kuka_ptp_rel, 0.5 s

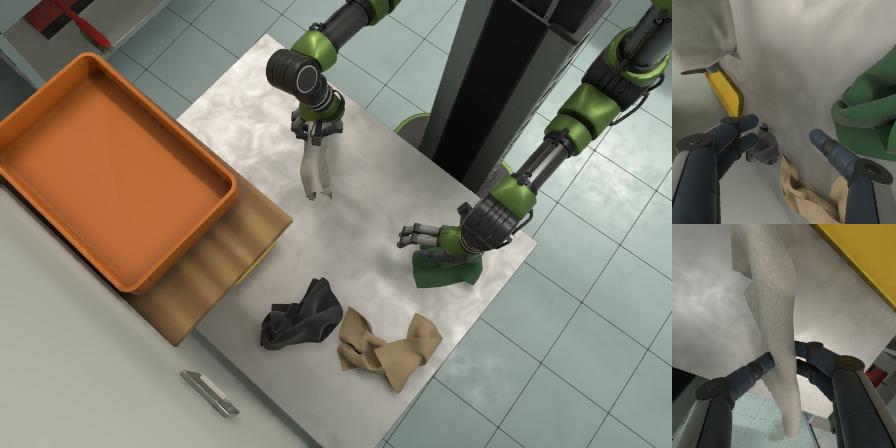R joints 0 -15 110 25 -111 57, 348 -196 972, 13 -14 -98, 61 -77 19, 12, tips 0 -16 144, 12 12 145, -12 14 146. L joints -2 -20 102 2 -75 -63, 390 127 929, 37 -60 -71, -25 67 -70, 55, tips 0 36 146, 12 -36 147, -12 -36 147. Torso joints 842. Base. Camera 729 210 2141, -21 -19 -96, -66 75 0

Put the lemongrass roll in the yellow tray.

R: PTP_REL {A1 7.72, A2 3.26, A3 -2.85, A4 5.76, A5 3.14, A6 11.71}
R: GRIP(0.0)
L: PTP_REL {A1 -1.89, A2 2.48, A3 0.51, A4 -3.55, A5 -11.53, A6 18.99}
L: GRIP(55.5)
